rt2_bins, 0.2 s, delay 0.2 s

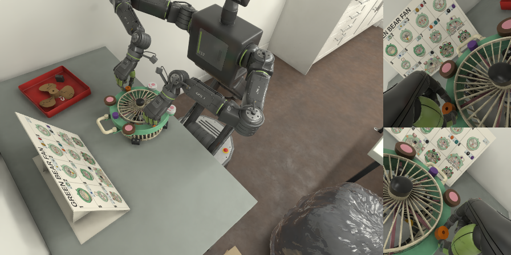R 445 -180 133, -2 -1 -100, 100 -1 -2, 7, tips 14 32 124, 16 64 125, 7 44 73, -10 40 64, -21 39 58. L 491 45 136, 0 0 -100, -99 14 0, 7, tips 17 -31 124, 16 -62 125, 6 -43 72, -10 -40 64, -21 -39 58. Base. Camera 921 536 962, -50 -35 -79, -68 72 12

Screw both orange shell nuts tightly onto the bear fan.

0 128 128 128 127 126 83 255 126 125 129 127 131 129 128 128 128 128 128 128 128 127 128 129 128 129 127 126 83 255 129 131 129 127 125 129 128 128 128 128 128 128 128 129 130 128 128 128
